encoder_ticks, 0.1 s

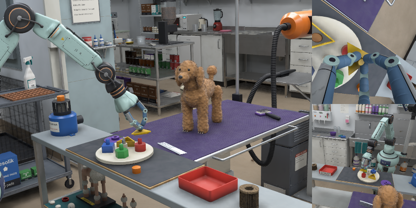R joints 10 26 102 4 16 56, 602 -104 134, 49 -8 -87, 29 -92 25, 9, tips 0 -15 146, 6 3 142, -13 8 146. Torso joints 285. Base. Camera 40 -1560 597, 39 89 -24, 91 -41 -5
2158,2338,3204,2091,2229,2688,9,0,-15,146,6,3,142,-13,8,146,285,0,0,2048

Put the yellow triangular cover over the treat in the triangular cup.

2084,2318,3246,1771,2227,3129,0,0,-8,143,4,2,141,-6,0,141,285,0,0,2048
